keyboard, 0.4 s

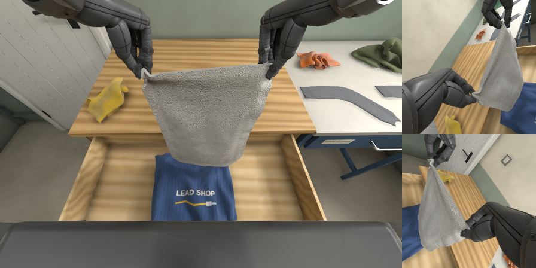R 111 160 231, 1 100 -3, -50 3 87, 0, tips 14 31 105, 19 43 106, 2 39 106, -11 38 102, -24 39 92. L -99 161 231, -2 100 -3, -50 -3 -87, 0, tips 12 -32 105, 18 -46 106, 4 -39 104, -11 -39 103, -23 -40 92. Base. Head 0 57. Camera 637, 0 84 54, 100 0 0

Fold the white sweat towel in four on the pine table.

R> a3 f3 w44 i10 e1 j5 L> d3 f3 w44 i10 q1 l6
